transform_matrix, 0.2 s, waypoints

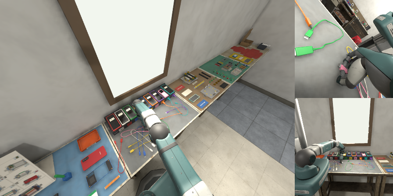R 192 532 -5, -12 0 -99, -7 -100 0, 5, tips 17 30 105, 21 55 106, 6 44 72. Base. Head 52 50. Camera -14 232 826, 40 51 -76, 79 -62 0
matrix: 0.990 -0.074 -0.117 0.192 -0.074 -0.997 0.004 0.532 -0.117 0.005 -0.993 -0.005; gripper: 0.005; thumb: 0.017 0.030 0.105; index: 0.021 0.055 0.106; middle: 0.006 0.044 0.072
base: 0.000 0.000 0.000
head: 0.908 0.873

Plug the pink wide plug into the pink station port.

matrix: 0.991 -0.059 -0.122 0.194 -0.060 -0.998 -0.005 0.532 -0.122 0.012 -0.992 -0.013; gripper: 0.000; thumb: 0.019 0.045 0.098; index: 0.023 0.039 0.096; middle: 0.006 0.044 0.069
head: 0.905 0.872
